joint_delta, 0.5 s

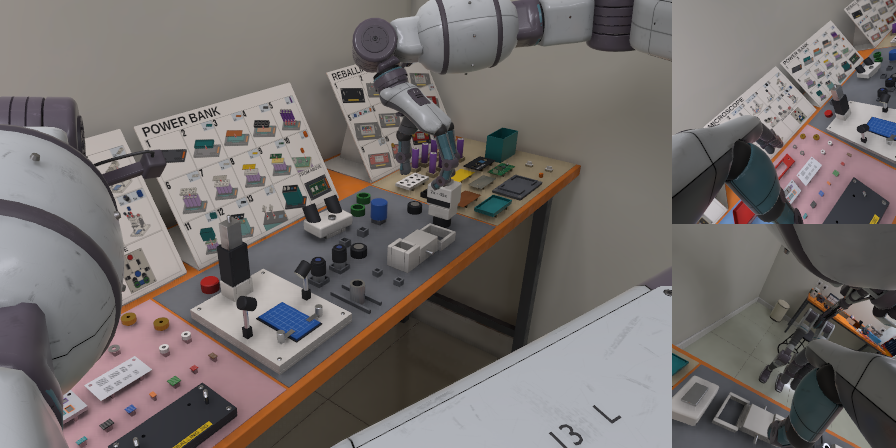R joints 121 41 -98 86 120 -107 -130, 686 -225 176, 1 2 -100, -100 5 0, 63, tips 21 16 153, 30 100 155, 6 100 155. L joints 98 75 -65 107 79 -60 12, 725 419 224, 0 0 -100, -94 34 0, 119, tips 22 14 152, 30 -130 154, 6 -130 154. Torso joints 405. Base. Camera 129 645 608, 59 -66 -47, -75 -66 -2

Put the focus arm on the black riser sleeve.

R466486439487453550430500t500500500i500500500m500499500 L500501500501500500500500 B500500500
